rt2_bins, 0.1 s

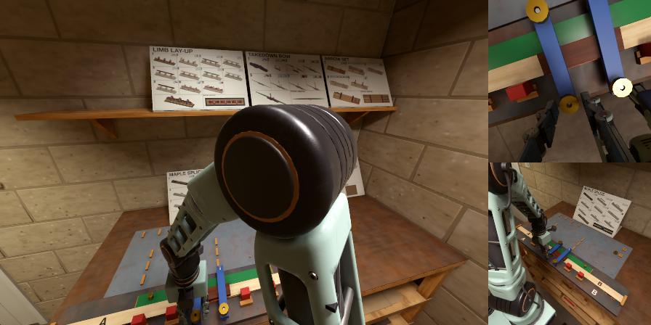R 305 192 92, 0 0 -100, -5 -100 0, 40. Base. Camera 10 114 691, 90 -21 -39, -23 -97 0

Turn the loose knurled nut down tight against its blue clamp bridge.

0 128 128 128 128 128 122 181 128 128 128
